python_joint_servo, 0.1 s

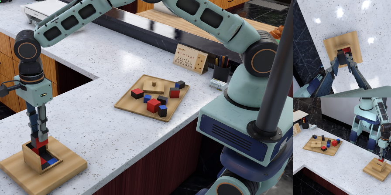R joints -38 58 16 67 -16 58 -35, 464 457 162, 0 -1 -100, 100 0 0, 27. Torso joints 412. Base. Camera -278 881 793, 53 -67 -52, -75 -65 7
arm.servo_j([-0.667, 1.004, 0.273, 1.167, -0.280, 1.008, -0.607])
arm.gripper.move(0.027)
torso.move(0.412)
base.move(0.000, 0.000, 0.000)

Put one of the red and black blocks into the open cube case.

arm.servo_j([-0.668, 1.007, 0.272, 1.175, -0.280, 0.998, -0.604])
arm.gripper.move(0.018)
